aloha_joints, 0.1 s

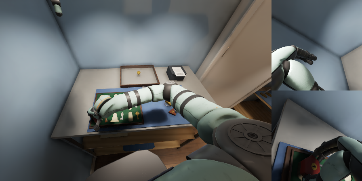R joints 63 27 -72 108 56 -81 78, 409 62 45, 0 0 -100, 76 65 0, 33, tips 13 16 104, 21 62 106, 5 62 105. L joints 150 42 -102 83 133 -100 100, 479 28 515, 13 15 -98, -98 -10 -15, 81, tips 13 10 103, 18 -89 104, 3 -90 105. Torso joints 288. Base. Head -22 45. Camera 110 -31 563, 60 -27 -76, -38 -93 3
[2.617, 0.731, -1.781, 1.450, 2.313, -1.750, 1.753, 1.00, 0.013, 0.010, 0.103, 0.018, -0.089, 0.104, 0.003, -0.090, 0.105, 1.098, 0.465, -1.257, 1.877, 0.985, -1.417, 1.355, 0.42, 0.013, 0.016, 0.104, 0.021, 0.062, 0.106, 0.005, 0.062, 0.105, 0.288, 0.000, 0.000, 0.000, -0.388, 0.780]

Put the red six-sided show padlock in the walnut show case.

[2.617, 0.730, -1.781, 1.450, 2.313, -1.750, 1.753, 1.00, 0.013, 0.010, 0.103, 0.018, -0.089, 0.104, 0.003, -0.090, 0.105, 1.094, 0.462, -1.256, 1.880, 0.981, -1.433, 1.378, 0.23, 0.014, 0.029, 0.102, 0.020, 0.054, 0.104, 0.005, 0.055, 0.103, 0.288, 0.000, 0.000, 0.000, -0.387, 0.780]
